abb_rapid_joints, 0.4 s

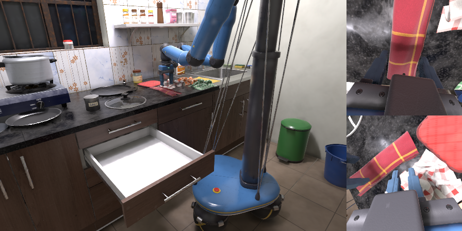R joints 30 5 107 36 -98 -46, 499 -308 905, 42 43 -80, 48 -85 -21, 19. L joints -44 29 73 0 -99 5, 465 -157 868, 3 -3 -100, -64 -77 0, 65. Torso joints 698. Base. Camera 61 1174 1182, 25 -90 -37, -97 -25 -4
T_ROB_R: MoveAbsJ [30.0,4.6,106.5,36.0,-98.5,-45.9], vmax, fine, tool0;
T_ROB_R: g_MoveTo 18.6;
T_ROB_L: MoveAbsJ [-44.1,29.1,72.6,-0.1,-99.3,4.6], vmax, fine, tool0;
T_ROB_L: g_MoveTo 64.8;
Set_torso [698.1];
Set_base [0.0,0.0,0.0];

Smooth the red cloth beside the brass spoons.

T_ROB_R: MoveAbsJ [33.2,5.0,105.2,41.5,-101.6,-64.3], vmax, fine, tool0;
T_ROB_L: MoveAbsJ [-43.5,32.6,65.5,0.1,-97.1,4.5], vmax, fine, tool0;
Set_base [-0.1,0.0,0.0];
